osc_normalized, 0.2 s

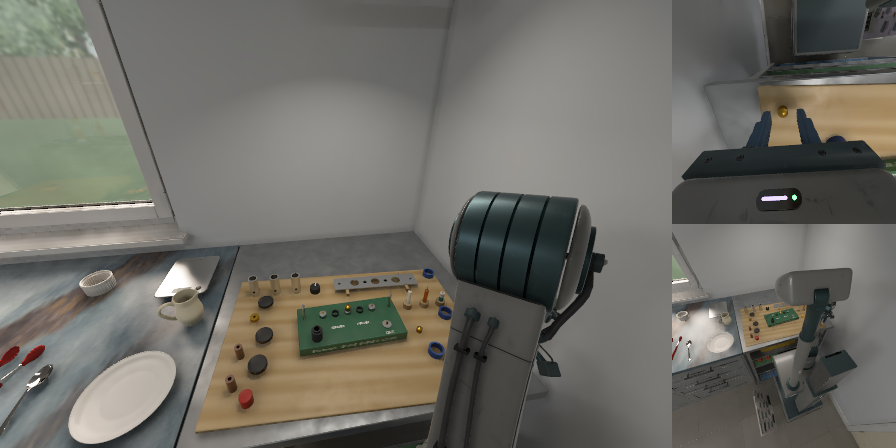R 316 -287 949, 1 0 -100, -3 100 0, 36. Base. Camera 13 137 1539, 87 -13 -48, -14 -99 0

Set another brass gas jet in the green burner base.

[0.012, -0.004, -0.076, -0.011, 0.016, 0.001, 0.35, 0.000, 0.000, 0.000]
